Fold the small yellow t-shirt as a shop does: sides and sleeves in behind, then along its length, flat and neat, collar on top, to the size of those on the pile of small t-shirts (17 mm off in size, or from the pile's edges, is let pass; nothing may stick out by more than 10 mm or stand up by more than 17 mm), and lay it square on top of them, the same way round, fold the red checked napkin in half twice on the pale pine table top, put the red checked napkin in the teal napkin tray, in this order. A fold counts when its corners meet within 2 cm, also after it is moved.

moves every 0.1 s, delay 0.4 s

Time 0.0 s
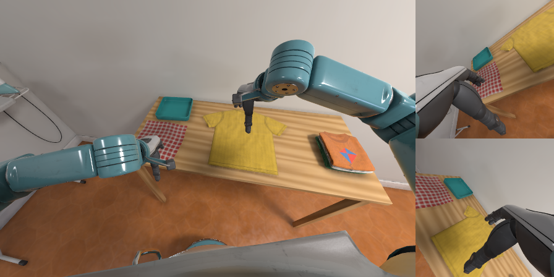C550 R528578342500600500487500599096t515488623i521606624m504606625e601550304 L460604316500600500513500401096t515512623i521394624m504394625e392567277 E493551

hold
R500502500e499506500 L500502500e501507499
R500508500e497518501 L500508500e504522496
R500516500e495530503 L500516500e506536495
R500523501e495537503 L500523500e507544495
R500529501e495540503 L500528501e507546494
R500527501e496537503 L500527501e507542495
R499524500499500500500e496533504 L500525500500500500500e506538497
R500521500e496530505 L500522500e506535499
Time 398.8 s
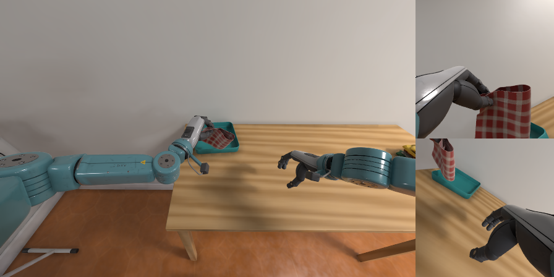C543 R568608324479598500502500600059t515510625i521584625m504584625e632541254 L503584357552555565498577436000t514462625i520447626m505448626e407564293 E500543

hold
hold
hold
hold
hold
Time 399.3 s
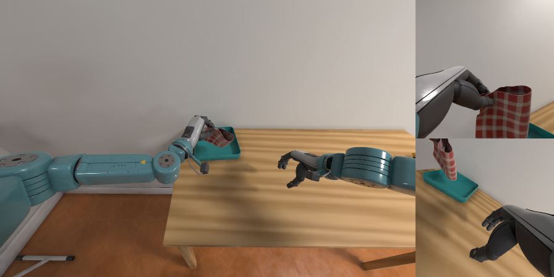C543 R568608324479598500502500600059t515510625i521584625m504584625e632541254 L503583357552555565498577436000t514462625i520447626m505448626e407565294 E500543

hold
hold
hold
hold
hold
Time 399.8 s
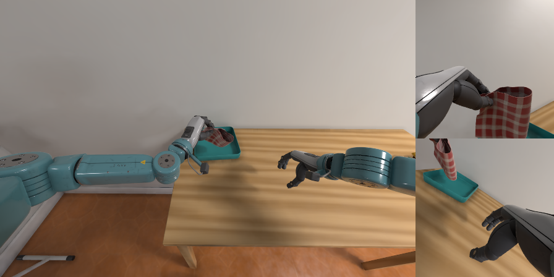C543 R568608324479598500502500600059t515510625i521584625m504584625e632541254 L503583357552555565498577436000t514462625i520447626m505448626e407565294 E500543

hold
L500501510
L501501519501500500500
L501501524502500500500
L501501524e508498505
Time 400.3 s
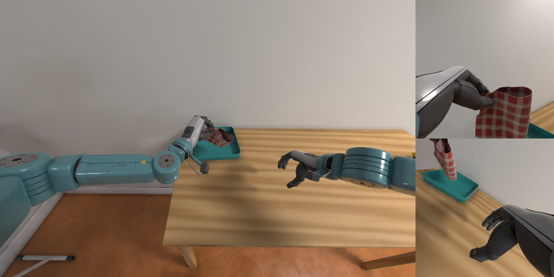C543 R568608324479598500502500600059t515510625i521584625m504584625e632541254 L503583357552555565498577436000t514462625i520447626m505448626e407565294 E500543

L501502524501501500500e509497505
L501502524501501500500e510499505
L500504523501500500500e510502504
L500507521e511503503
L500508521e512503503
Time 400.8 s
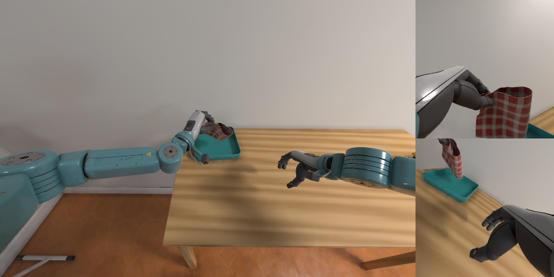C543 R568608324479598500502500600059t515510625i521584625m504584625e632542254 L504584370553554566498578438000t514462625i520447626m505448626e411564296 E500543

L500508521
L500508521
L500508520
L500509513
L500509505
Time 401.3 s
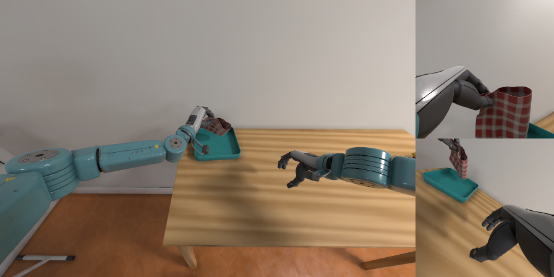C543 R568608324479598500502500600059t515510625i521584625m504584625e632542254 L504587380553553566498579438000t514462625i520447626m505448626e417566298 E500543

L500508501
L500508501
L500509501
L500509501
L500509501e504502500
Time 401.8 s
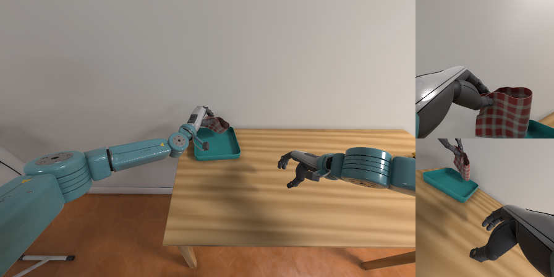C543 R568608324479598500502500600059t515510625i521584625m504584625e632541254 L504592386553553566498579438000t514462625i520447626m505448626e421569298 E500543

L500509501
hold
hold
hold
L500500500
